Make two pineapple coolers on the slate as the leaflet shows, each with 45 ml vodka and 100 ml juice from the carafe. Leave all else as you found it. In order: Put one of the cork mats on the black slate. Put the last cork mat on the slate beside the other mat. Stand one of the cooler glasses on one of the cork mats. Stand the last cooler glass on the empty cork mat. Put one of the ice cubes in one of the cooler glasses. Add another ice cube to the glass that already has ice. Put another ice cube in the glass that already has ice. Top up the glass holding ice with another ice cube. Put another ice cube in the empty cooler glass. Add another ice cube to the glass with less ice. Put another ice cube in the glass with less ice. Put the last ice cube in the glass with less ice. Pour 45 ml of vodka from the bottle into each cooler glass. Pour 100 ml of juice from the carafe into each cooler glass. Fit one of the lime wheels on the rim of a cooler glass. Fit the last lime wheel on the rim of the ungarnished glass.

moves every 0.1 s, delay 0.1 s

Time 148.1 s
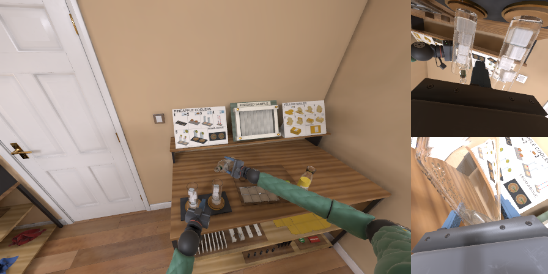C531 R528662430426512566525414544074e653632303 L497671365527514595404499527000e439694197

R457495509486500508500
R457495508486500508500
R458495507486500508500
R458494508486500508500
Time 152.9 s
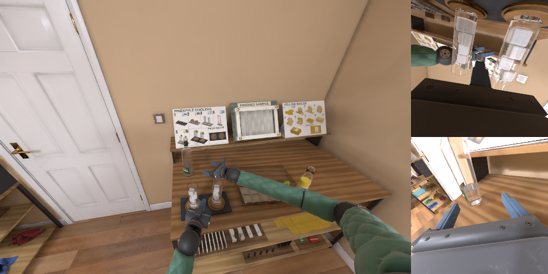C531 R503671429425525561563500578095e641635317 L497671365527514595404500528000e440694197

R552499482500509501500
R554500481501508501500
R552500480501508500500
R551500480500508500500
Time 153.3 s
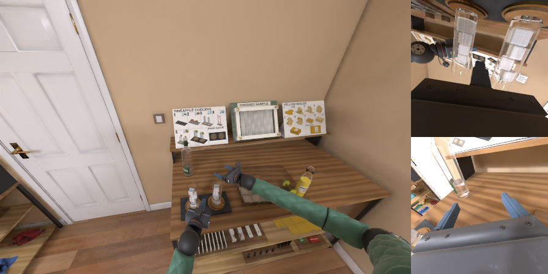C531 R526671421434524571573500568095e652640295 L497671365527514595404499528000e439694198

R551500480500509500500
R552500480501509500500
R552501480501509500500
R552500481500510500500
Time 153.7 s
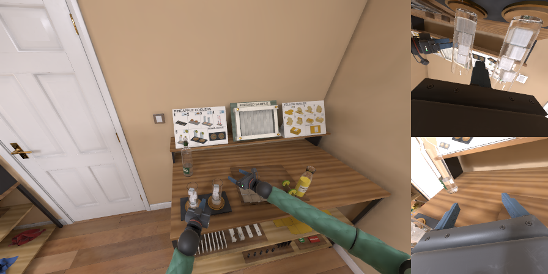C531 R550672413443525578581500559095e660641274 L497671365527514595404500528000e439694198

R553501481500510501500
R553500480501510501500
R553500480501510500500
R554501479500510500500
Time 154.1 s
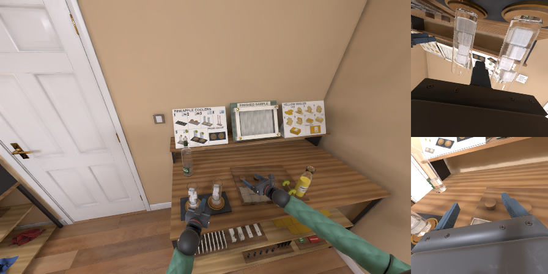C531 R573672405454524586588500547095e663641252 L497671366527514595404500528000e439694199

R553500480500510500500
R552500480500510500500
R552501480500510500500
R554501479501510500500
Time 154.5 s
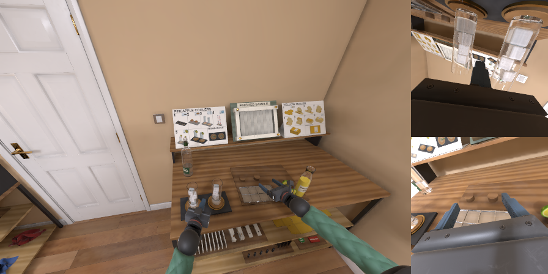C531 R596673397467525591594500534095e664640233 L497671366527514595404500528000e439694199

R553501479501510500500
R553501479500510500500
R554500479500510500500
R554500479500510500500
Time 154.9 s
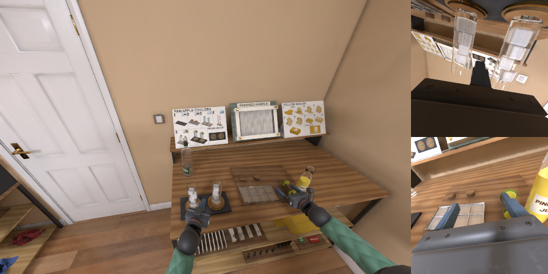C531 R620673388481525595598500520095e662639216 L497671366527514595404500528000e439694199

R553500479501510500500
R550500480501509500500
R541500483500508500500
R527499488500505500500
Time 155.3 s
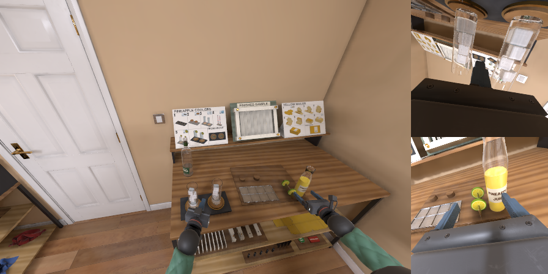C531 R644674379494524597600500506095e659637203 L497671366527514595404500527000e439694200

R515499493500503500500
R507499496500502500500
hold
hold
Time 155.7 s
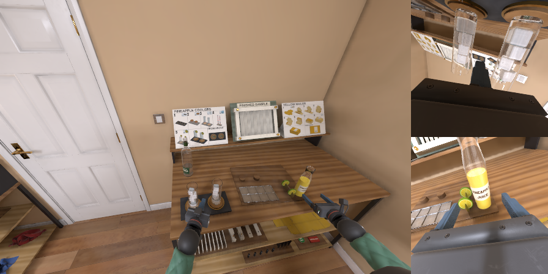C531 R652675376499525597600500501095e657637199 L497671367527514595404500527000e439694200

hold
hold
hold
R499498500
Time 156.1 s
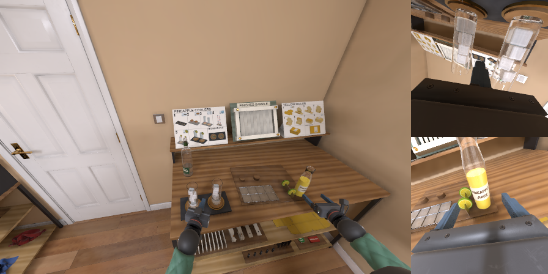C531 R652674376499525597600500501095e657637199 L497671366527514595404500527000e439694200

hold
hold
hold
R499498507
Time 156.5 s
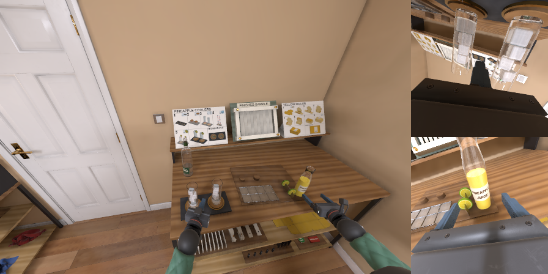C531 R652674376499525597600500501095e657637199 L497671366527514595404500527000e439694200

R499498516
R500498529
R499498538
R499498543e509506545
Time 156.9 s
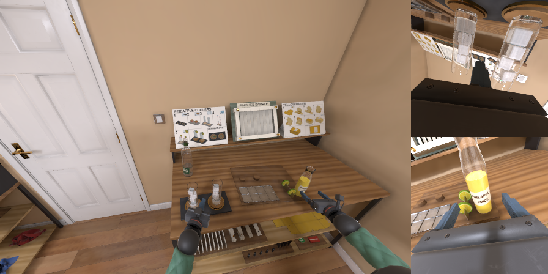C531 R652675384499524597600500501095e659639207 L497671367527514595404500527000e439694200

R499498540e508504542
R499497531e506502534
R499497520500500500460e504501524 L499498498
R499497509500500500460e502500514
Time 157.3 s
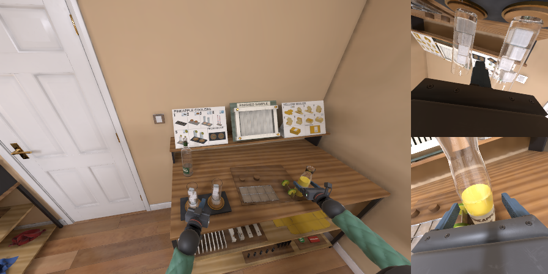C531 R652675401499524597600500501095e661642223 L497671366527514595404500527000e439694199

R499497503500500500460e502499508
R499498500500500500460e501499505
R499499500500500500464e501500504
Re501500503
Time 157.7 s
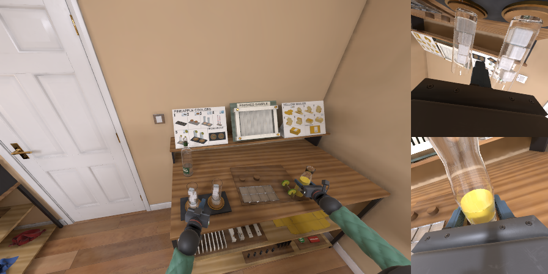C531 R652675404499524597600500501057e662642226 L497671366527514595404500527000e439694199

R499498499
hold
hold
R499491499
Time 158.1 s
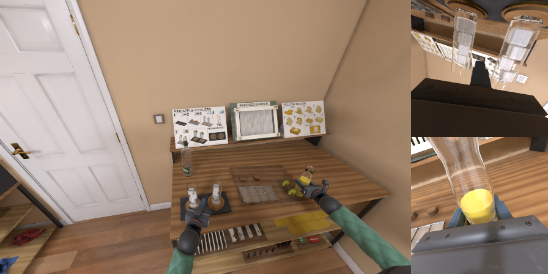C531 R652674404499525597600500501057e662642226 L497671366527514595404500527000e439694199

R499481499
R499463499
R496451499501499499500e519473503
R483451501503496498500e518474506
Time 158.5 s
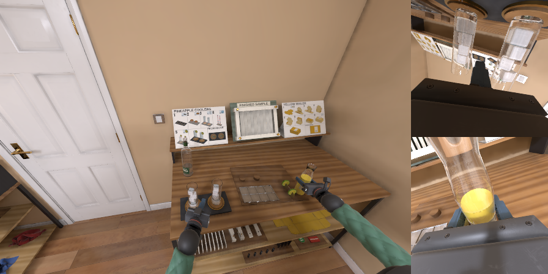C531 R652668404499525597600500501057e664638226 L496671366527514595404499527000e438694199

R469462503505492498500
R454474505507488497500
R444484506508485496500
R440488506508483495500
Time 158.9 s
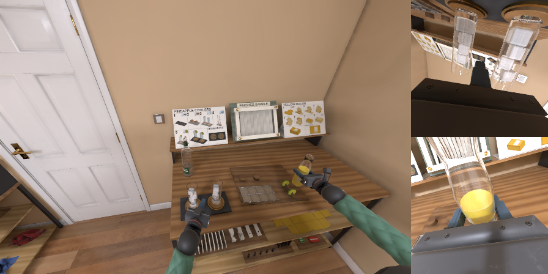C531 R640652406489519598599497511057e670630229 L496671366527514595404500527000e438694199

R441489505508483495500
R442490504508484495500
R441489504508484495500
R439489505508483496500
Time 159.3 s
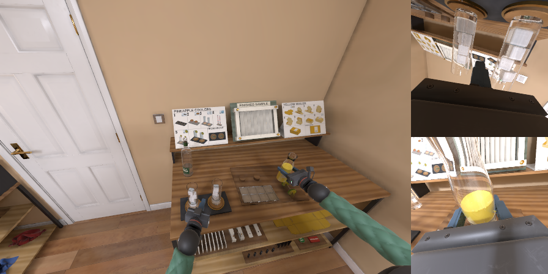C531 R614648408467509594593487534057e671631237 L497671366527514595404500527000e439694199

R440492505508483496500
R441493504508483495500
R440494503508483495500
R440495503508483495500
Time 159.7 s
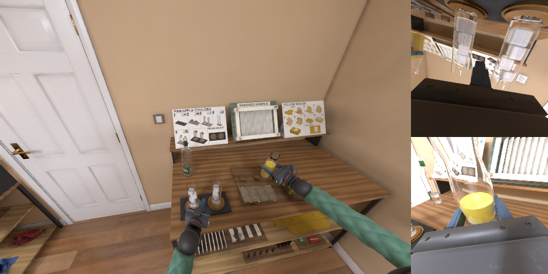C531 R588646411445501584581476554057e671630252 L497671366527514595404500527000e439694198

R441497504508484495500
R442498504508484495500e490502545
R442500503508483495500e484510543
R443502503508483495500e480512542
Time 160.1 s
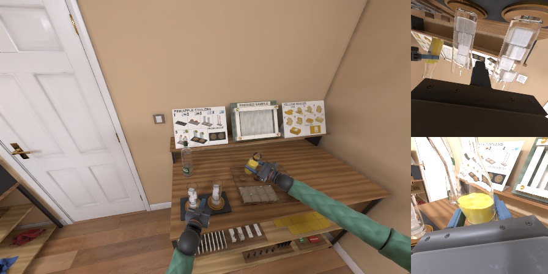C531 R562645413426496567564464568057e669629270 L497671366527514595404500527000e439694198

R442503503509483495500e478510545
R443503502508484495500e477507546
R443504501508484495500
R441504498508483495500
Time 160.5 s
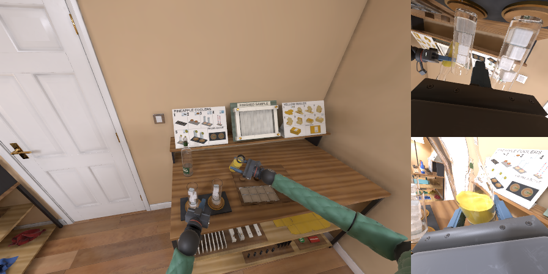C531 R538647414412495547543452576057e660634288 L497671365527514595404500527000e439694198

R442504496508484495500
R445504494508485495500
R447504493508484495500
R450503491508485495500
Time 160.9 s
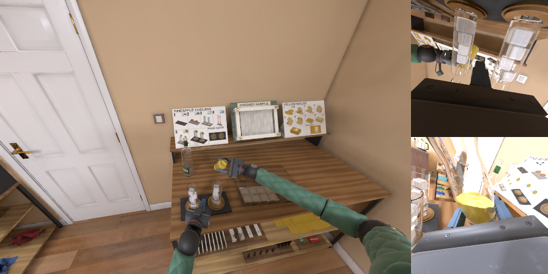C531 R513651413403497523520440578057e648637305 L497671365527514595404500527000e440694197

R449502489508485495500
R453503488507486496500
R453502486508486496500
R452503484508486496500
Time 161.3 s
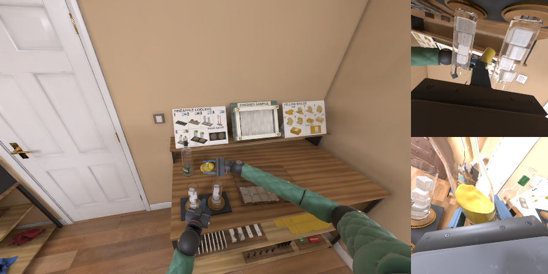C531 R492653409400502501499431573057e636638319 L497671365527514595404500527000e440694197

R452502484507486496500
R453502484507486496500
R455502484508486496500
R462503486508488497500
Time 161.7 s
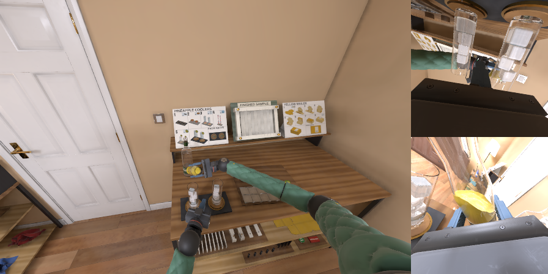C531 R472656402403509480480425563057e621639332 L498671365527514595404500527000e440694197

R470503489509491499500
R484501493508496501500
R495499497506499503500
R501498499508500505500
